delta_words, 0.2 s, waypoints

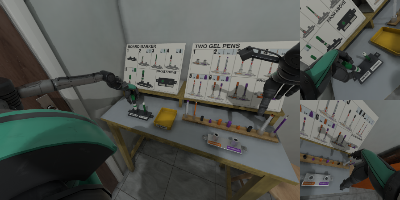R 357 267 305, 0 100 0, 71 0 70, 96, tips 15 -12 123, 21 106 124, 4 106 125, -13 107 122, -28 104 102. L -142 393 559, 0 100 0, -65 0 -76, 26, tips 15 -26 124, 24 -67 125, 7 -68 126, -10 -39 65, -21 -39 59. Base. Camera 494, -6 58 81, 99 10 0

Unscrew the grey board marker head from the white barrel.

R right 0 L up 1 away 1 cw 19 close 1t500500500i500501500m500500500r500499501l500499500 B500500500
